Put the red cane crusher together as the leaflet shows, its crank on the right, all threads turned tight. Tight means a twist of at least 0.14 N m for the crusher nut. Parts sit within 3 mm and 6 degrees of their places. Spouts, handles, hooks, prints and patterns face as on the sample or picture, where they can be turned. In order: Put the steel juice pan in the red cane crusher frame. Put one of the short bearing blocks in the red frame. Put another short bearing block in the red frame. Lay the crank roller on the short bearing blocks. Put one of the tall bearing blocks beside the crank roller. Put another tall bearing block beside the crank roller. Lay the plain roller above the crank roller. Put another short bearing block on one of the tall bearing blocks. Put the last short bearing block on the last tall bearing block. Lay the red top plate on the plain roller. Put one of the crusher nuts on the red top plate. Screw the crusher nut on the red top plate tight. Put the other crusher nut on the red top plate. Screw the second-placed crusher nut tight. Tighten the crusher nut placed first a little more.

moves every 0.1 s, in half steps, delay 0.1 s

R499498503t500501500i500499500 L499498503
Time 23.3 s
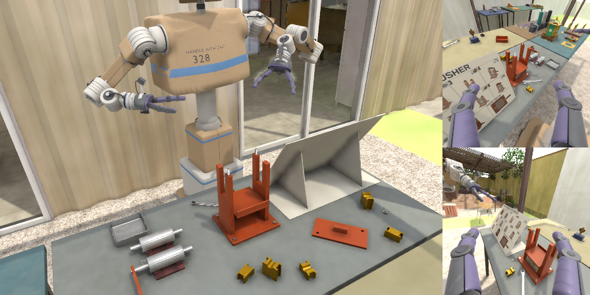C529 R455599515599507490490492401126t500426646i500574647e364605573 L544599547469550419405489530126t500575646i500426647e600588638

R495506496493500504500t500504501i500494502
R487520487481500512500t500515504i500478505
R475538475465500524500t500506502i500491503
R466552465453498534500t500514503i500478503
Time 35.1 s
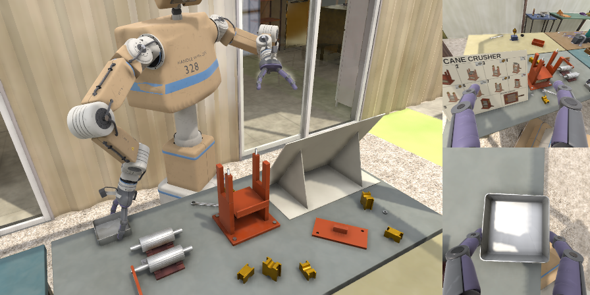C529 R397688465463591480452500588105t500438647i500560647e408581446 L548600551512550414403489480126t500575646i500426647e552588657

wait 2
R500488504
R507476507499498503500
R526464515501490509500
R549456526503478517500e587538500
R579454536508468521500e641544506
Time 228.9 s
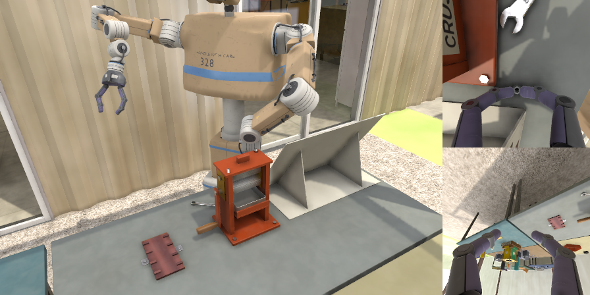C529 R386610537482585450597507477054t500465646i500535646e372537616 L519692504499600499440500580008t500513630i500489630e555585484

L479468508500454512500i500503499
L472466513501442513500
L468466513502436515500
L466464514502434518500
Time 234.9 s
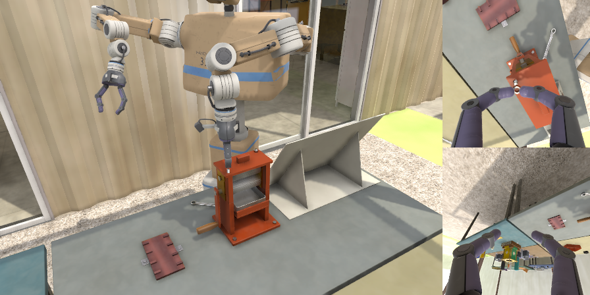C529 R386610537482585450597507477054t500465646i500535646e372537616 L498623453500600500496500600007t500513630i500489630e541541484

L506504501
L506512501500502500500
L506516501
L503516501501502502500
L503512501
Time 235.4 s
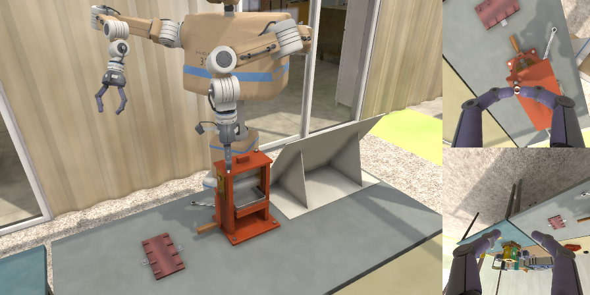C529 R386610537482585450597507477054t500465646i500535646e372537616 L498626452500600500497500600007t500513630i500489630e541543483

L504508502
L505506504
L505506504
hold
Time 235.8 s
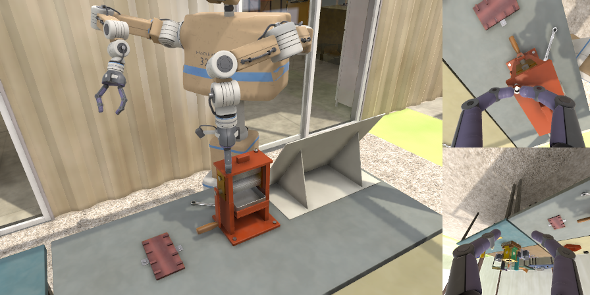C529 R386610537482585450597507477054t500465646i500535646e372537616 L498628452500600500497500600007t500513630i500489630e541544483

L504502502
hold
hold
hold
L505500504500548500500t500496498i500507497
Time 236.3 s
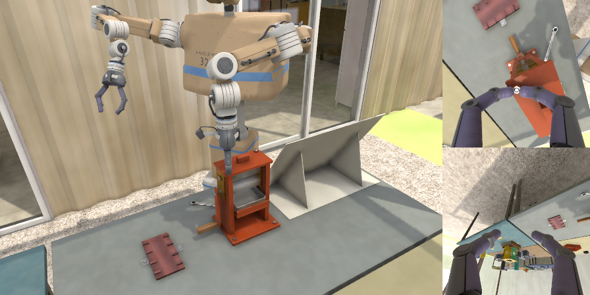C529 R386610537482585450597507477054t500465646i500535646e372537616 L498629452500600500497500600007t500513630i500489630e541545483

L505500504498594501500t500494496i500511494
L506500506498614501500t500491495i500515492e494480506
L505500504500616500500i500516491e489478509
L505500504499616498500
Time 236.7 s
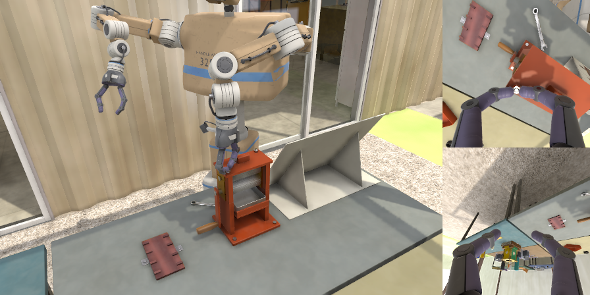C529 R386610537482585450597507477054t500465646i500535646e372537616 L498629452499600500564500577007t500512630i500489630e541541484

L505500504499618498500e490500504
L505500504500618500500
L505500504500616500500e496506500
L505500504500618500500
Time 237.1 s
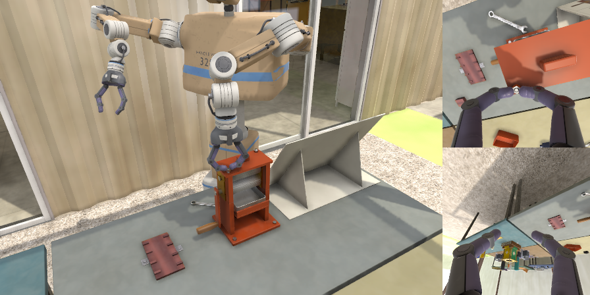C529 R386610537482585450597507477054t500465646i500535646e372537616 L498629452500600500600500503007t500512630i500489631e540539484

L507500503500616500500e496506500
L507500503500618500500e493510500
L507500503500618500500
L505502504498614501500e496504500
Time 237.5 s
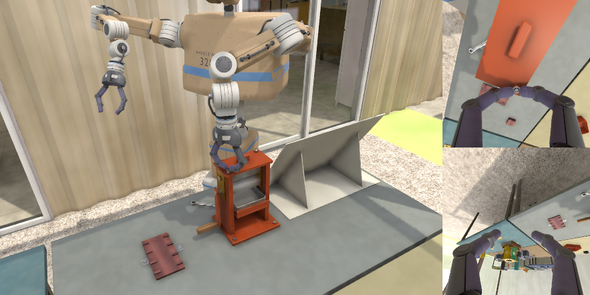C529 R386610537482585450597507477054t500465646i500535646e372537616 L498629453500600500569500428007t500512630i500489631e540539484

L505502504498616501500e497508499
L504500502500616500500e491510501
L506502501499616498500e491510501
L504502502500618500500
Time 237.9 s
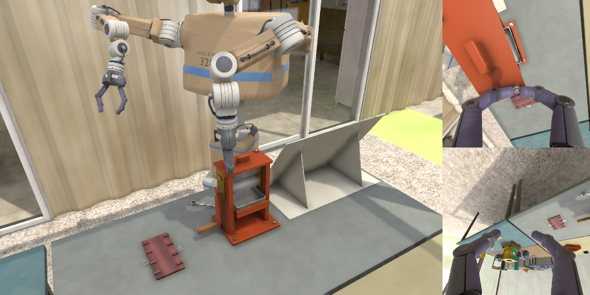C529 R386610537482585450597507477054t500465646i500535646e372537616 L498629453500600500492500400007t500513630i500489631e540540484

L504502502500616500500e494506501
L504502502500616500500e496508500
L504502502498616501500e497506499
L504500502498618501500e497506499
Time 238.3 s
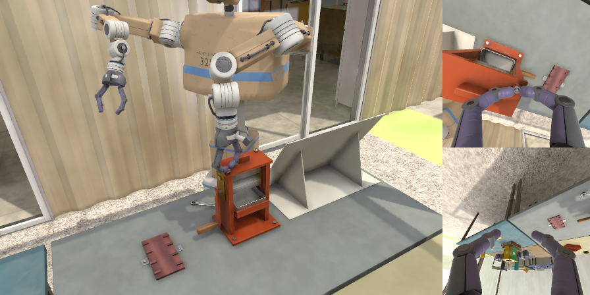C529 R386610537482585450597507477054t500465646i500535646e372537616 L498629453500600500421500438007t500513630i500489631e540539484

L504500502500616500500
L502502503500618500500e491508501
L502500503500616500500e493510500
L503500505500616500500
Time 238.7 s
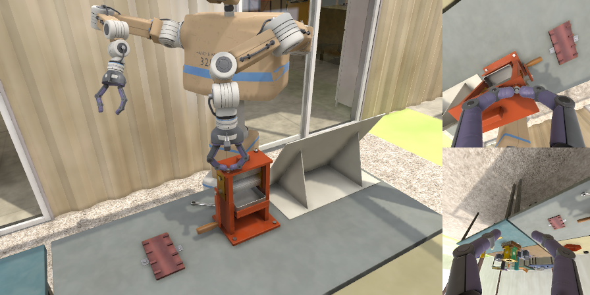C529 R386610537482585450597507477054t500465646i500535646e372537616 L498629452500600500402500517007t500513630i500489631e540540484

L503502505500616500500e494506501
L503502505500618500500
L503500505500608500500
L503500505500572500500
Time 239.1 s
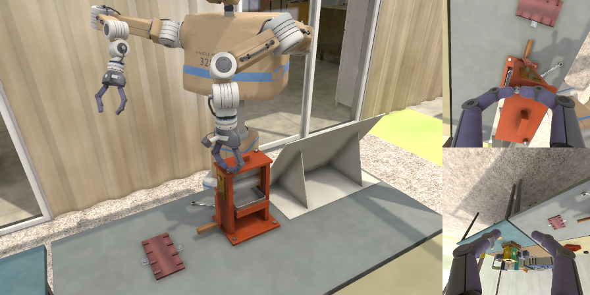C529 R386610537482585450597507477054t500465646i500535646e372537616 L498629452500600500445500584007t500513630i500489631e540538485

L503502505500528500500
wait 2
Lt500493496i500512493
L503500505t500498499i500505498
Lt500501500i500499500
Lt500504500i500497500
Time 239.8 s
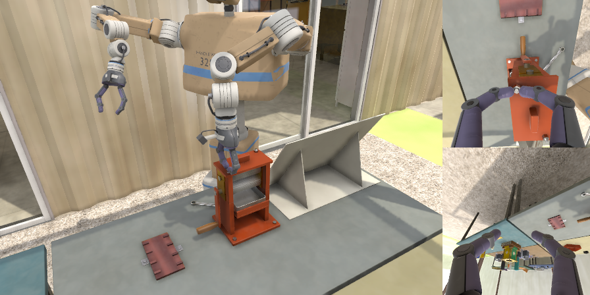C529 R386610537482585450597507477054t500465646i500535646e372537616 L498629452500600500456500590007t500513630i500489631e540537485

Lt500505500i500495500
L504498502
hold
hold
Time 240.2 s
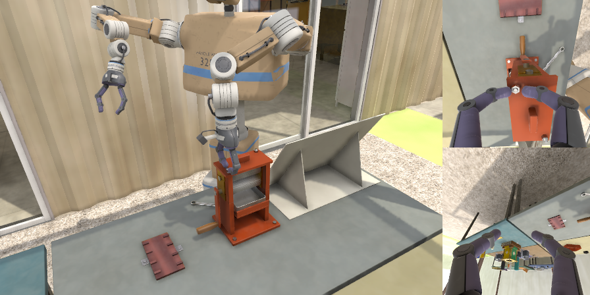C529 R386610537482585450597507477054t500465646i500535646e372537616 L498629453500600500456500590017t500517630i500484631e540537485

L504498502501492502500
L504498502501452502500
L504498502500408500500
L504498502500384500500
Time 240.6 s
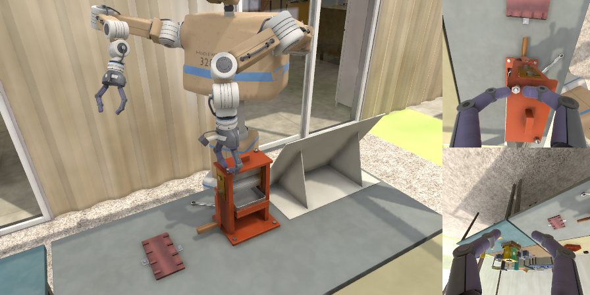C529 R386610537482585450597507477054t500465646i500535646e372537616 L498629453500600500430500571017t500518630i500484631e540539485

L504498502500378500500
L504498502500380500500
L504500502500380500500
L505500504500380500500e491510501
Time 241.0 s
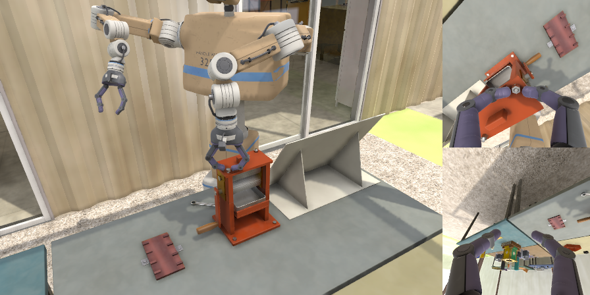C529 R386610537482585450597507477054t500465646i500535646e372537616 L498629452500600500400500492017t500518630i500484631e541544483

L505500504500376500500e490500504
L504498502500380500500
L504498502501378502500e494506501
L504498502501380502500e492500503
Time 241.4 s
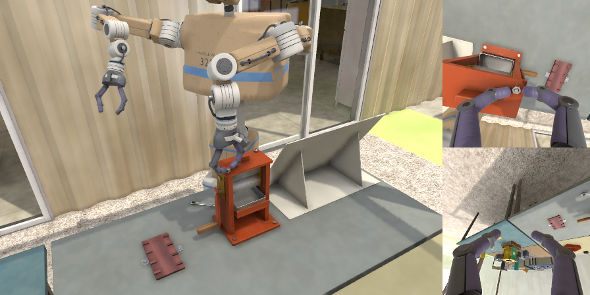C529 R386610537482585450597507477054t500465646i500535646e372537616 L498630453500600500443500418017t500518630i500484631e541544483

L504498502500380500500e492500503
L504498502500378500500e492504503
L505500504500378500500e492504503
L505500504501378502500e494504501
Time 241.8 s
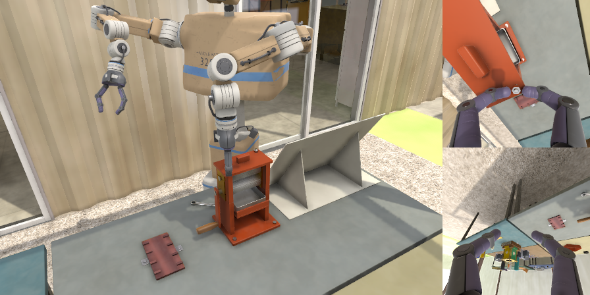C529 R386610537482585450597507477054t500465646i500535646e372537616 L498630452500600500526500403017t500518630i500484631e541544483

L504498502501380502500e494502501
L504498502501380502500e492502503
L504498502500378500500
L504500502500380500500e489510502
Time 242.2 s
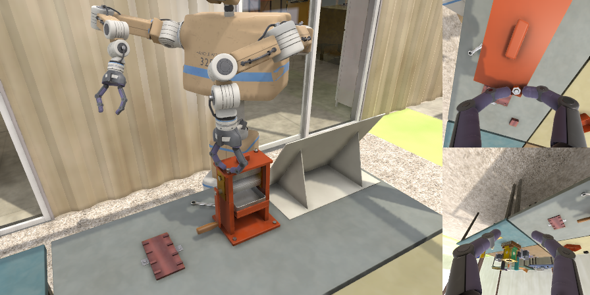C529 R386610537482585450597507477054t500465646i500535646e372537616 L498630452500600500590500457017t500518630i500484631e541544483

L504500502501378502500e494502501
L504498502501380502500e490498504
L505498504500380500500e492502503
L505500504500380500500e492504503
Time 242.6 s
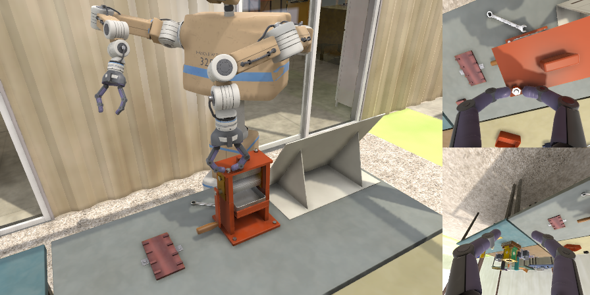C529 R386610537482585450597507477054t500465646i500535646e372537616 L498630452500600500591500541017t500518630i500484631e541544483

L504500502501386502500t500494500i500505500
L504498502501428502500e494506501
L504498502500472500500t500495500i500505500
Lt500500499i500504498
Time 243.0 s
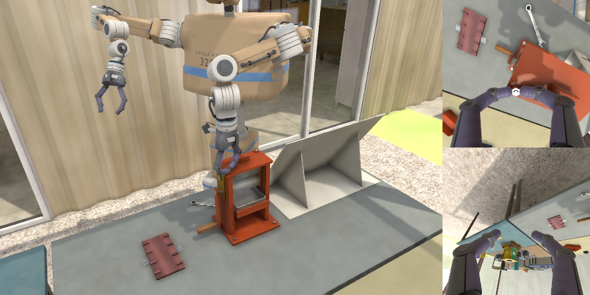C529 R386610537482585450597507477054t500465646i500535646e372537616 L498630453500600500557500582010t500513630i500487631e541545483

Lt500495496i500512493
Lt500489492i500518487
L505498504500508500500t500488492i500520486
L505498504500548500500t500487492i500520487
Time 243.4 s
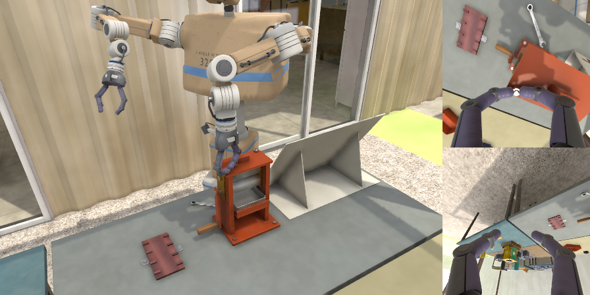C529 R386610537482585450597507477054t500465646i500535646e372537616 L498631452500600500558500581007t500512629i500489630e540545483

L504496502500592500500t500488493
L504496502498616501500
L504496502499622503500
L504498502500622500500
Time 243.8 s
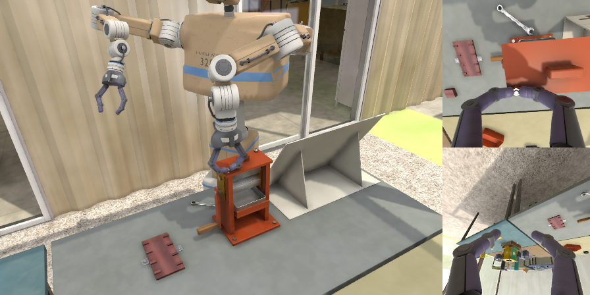C529 R386610537482585450597507477054t500465646i500535646e372537616 L498631453500600500598500521007t500512629i500489630e541542484

L504496502500622500500e490498504
L504496502500624500500e494504501
L504498502500622500500e496506500
L504498502498622501500e494504501
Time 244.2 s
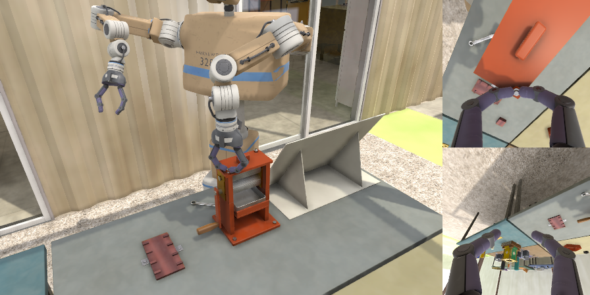C529 R386610537482585450597507477054t500465646i500535646e372537616 L498631453500600500578500438006t500512629i500489630e540541484

L504498502498620501500e496504500
L504498502500622500500e494506501
L504498502500622500500e494506501
L504496502500620500500
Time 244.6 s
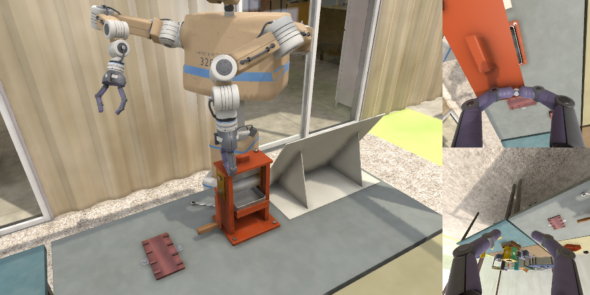C529 R386610537482585450597507477054t500465646i500535646e372537616 L498631452500600500503500400006t500512629i500489630e540541484

L502496503498620501500e494502501
L502498503498622501500
L502498503500620500500e494506501
L502498503500620500500e489508502
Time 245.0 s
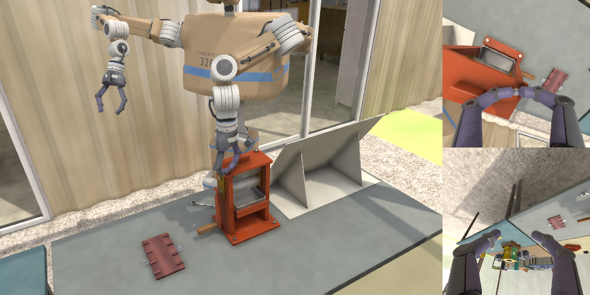C529 R387610537482585450597507477054t500465646i500535646e372537616 L498631452500600500426500433006t500512629i500489630e540540484

L502498503500622500500e496508500
L502498503498622501500e496504500
L503496505498622501500e496504500
L503496505500620500500e494504501
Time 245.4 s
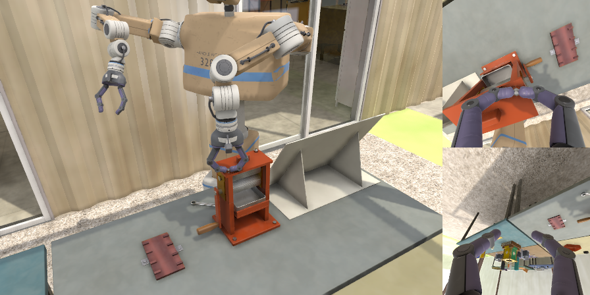C529 R387610537482585450597507477054t500465646i500535646e372537616 L498631452500600500401500514006t500512629i500489630e540541484

L503498505500620500500e492502503
L503498505500620500500
L505496504498614501500
L505496504500572500500
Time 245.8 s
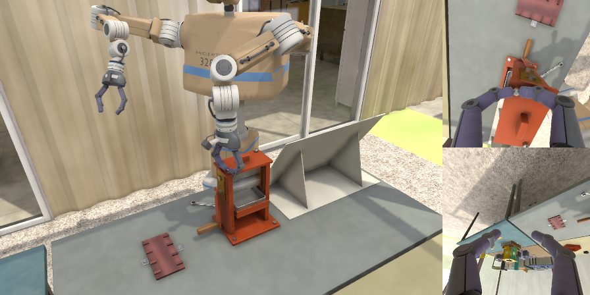C529 R386610537482585450597507477054t500465646i500535646e372537616 L498631452500600500445500584006t500512629i500489630e540539485

L505496504500528500500
hold
hold
Lt500491495i500515491
L504496502500490500500t500497498i500506497
